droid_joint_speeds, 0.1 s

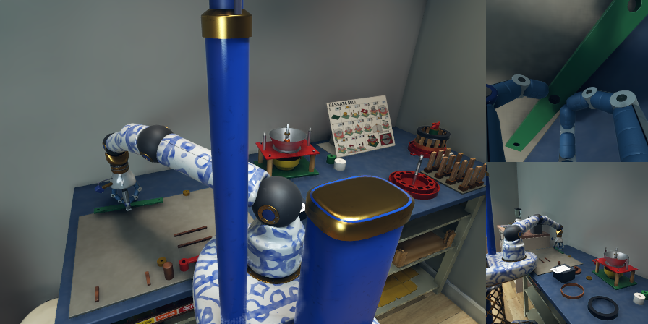R joints -43 73 -33 48 34 66 16, 605 322 20, 0 0 -100, 100 1 0, 18, tips 0 -31 133, 4 7 132, -10 6 129. Torso joints 592. Base. Camera -409 279 686, 81 -34 -47, -39 -92 0

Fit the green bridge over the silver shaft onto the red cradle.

[-0.01, -0.16, -0.03, 0.03, -0.04, 0.12, 0.00, 0.98, 0.000, 0.000, 0.000, 0.000, 0.000, 0.000, 0.000, 0.000, 0.000, 0.000, 0.000, 0.000, 0.00]
